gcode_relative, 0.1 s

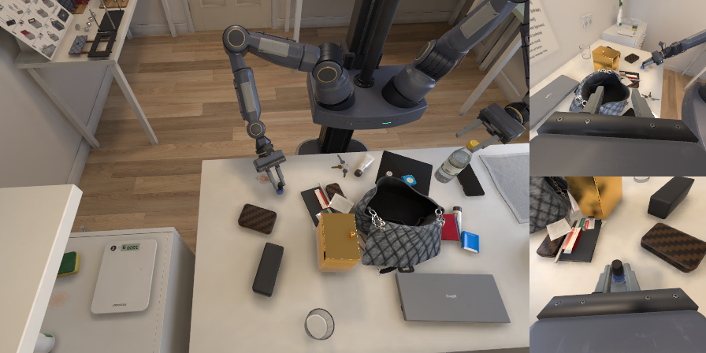R 415 -394 795, 72 35 -59, 43 -90 -1, 21. L 446 157 1062, 31 -86 -42, -94 -34 1, 50. Base. Camera 962 -458 1746, -52 1 -85, 4 100 -1

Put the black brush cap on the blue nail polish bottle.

T1 G91 G1 X0.0 Y0.0 Z0.0 A0.0 B0.0 C0.0 S0.0
